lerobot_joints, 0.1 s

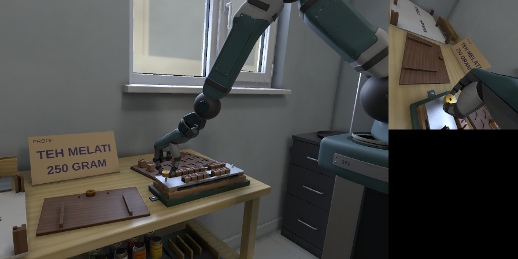R joints 56 37 118 -12 0, 369 -430 84, 0 0 -100, 56 -83 0, 11, tips 15 28 124, 15 65 125, 6 45 63. Torso joints 626. Base. Camera 724 212 365, -56 -80 -20, -82 56 5
{"j1.pos": 56.0, "j2.pos": 36.9, "j3.pos": 118.4, "j4.pos": -12.3, "j5.pos": 0.0, "grip.pos": 12, "thumb_x.pos": 15.3, "thumb_y.pos": 28.5, "thumb_z.pos": 123.8, "index_x.pos": 15.0, "index_y.pos": 64.7, "index_z.pos": 125.2, "middle_x.pos": 6.5, "middle_y.pos": 44.6, "middle_z.pos": 63.1, "t1.pos": 626.3, "forward.pos": 0.0, "left.pos": 0.0, "turn_left.pos": 0.0}

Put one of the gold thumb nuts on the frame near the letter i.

{"j1.pos": 56.0, "j2.pos": 38.4, "j3.pos": 118.1, "j4.pos": -13.6, "j5.pos": -0.1, "grip.pos": 0, "thumb_x.pos": 16.1, "thumb_y.pos": 38.6, "thumb_z.pos": 121.2, "index_x.pos": 16.3, "index_y.pos": 54.8, "index_z.pos": 122.4, "middle_x.pos": 6.4, "middle_y.pos": 44.2, "middle_z.pos": 63.4, "t1.pos": 626.4, "forward.pos": 0.2, "left.pos": 0.0, "turn_left.pos": 0.0}
